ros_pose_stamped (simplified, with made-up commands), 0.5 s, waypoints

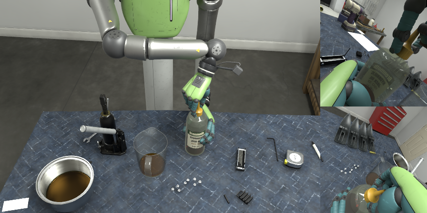R 499 151 211, 0 2 -100, 76 -65 -1, 15, tips 9 26 124, 16 65 125, 6 45 62, -10 43 56, -22 41 51. L 507 140 97, 71 -61 -35, -66 -75 -3, 65, tips 18 -9 124, 20 -91 127, 4 -88 125, -12 -91 121, -28 -89 109. Camera 1311 42 1006, -73 -2 -69, -1 100 -2
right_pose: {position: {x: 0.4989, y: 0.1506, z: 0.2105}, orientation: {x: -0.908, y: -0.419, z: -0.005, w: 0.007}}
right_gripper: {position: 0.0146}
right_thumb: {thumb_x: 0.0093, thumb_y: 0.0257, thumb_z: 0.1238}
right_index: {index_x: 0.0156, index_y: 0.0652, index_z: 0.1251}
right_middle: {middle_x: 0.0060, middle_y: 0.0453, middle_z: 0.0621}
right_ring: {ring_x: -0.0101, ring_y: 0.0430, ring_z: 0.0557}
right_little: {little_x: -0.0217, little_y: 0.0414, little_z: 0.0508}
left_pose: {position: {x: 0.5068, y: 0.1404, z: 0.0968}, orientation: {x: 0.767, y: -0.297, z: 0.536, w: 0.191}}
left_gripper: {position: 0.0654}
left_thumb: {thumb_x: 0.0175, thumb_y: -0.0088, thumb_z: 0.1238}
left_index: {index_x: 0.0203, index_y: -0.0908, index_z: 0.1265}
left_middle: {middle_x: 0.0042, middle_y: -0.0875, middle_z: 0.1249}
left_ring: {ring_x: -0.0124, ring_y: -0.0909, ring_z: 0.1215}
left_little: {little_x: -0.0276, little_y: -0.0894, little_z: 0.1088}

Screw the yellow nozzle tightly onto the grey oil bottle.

right_pose: {position: {x: 0.4989, y: 0.1506, z: 0.2105}, orientation: {x: -0.924, y: -0.383, z: -0.005, w: 0.006}}
right_gripper: {position: 0.0000}
right_thumb: {thumb_x: 0.0295, thumb_y: 0.0647, thumb_z: 0.1058}
right_index: {index_x: 0.0225, index_y: 0.0312, index_z: 0.1092}
right_middle: {middle_x: 0.0061, middle_y: 0.0445, middle_z: 0.0629}
right_ring: {ring_x: -0.0102, ring_y: 0.0432, ring_z: 0.0555}
right_little: {little_x: -0.0213, little_y: 0.0414, little_z: 0.0509}
left_pose: {position: {x: 0.5067, y: 0.1404, z: 0.0968}, orientation: {x: 0.766, y: -0.298, z: 0.536, w: 0.193}}
left_gripper: {position: 0.0504}
left_thumb: {thumb_x: 0.0159, thumb_y: -0.0481, thumb_z: 0.1158}
left_index: {index_x: 0.0205, index_y: -0.0782, index_z: 0.1276}
left_middle: {middle_x: 0.0044, middle_y: -0.0731, middle_z: 0.1223}
left_ring: {ring_x: -0.0121, ring_y: -0.0854, ring_z: 0.1215}
left_little: {little_x: -0.0276, little_y: -0.0862, little_z: 0.1096}
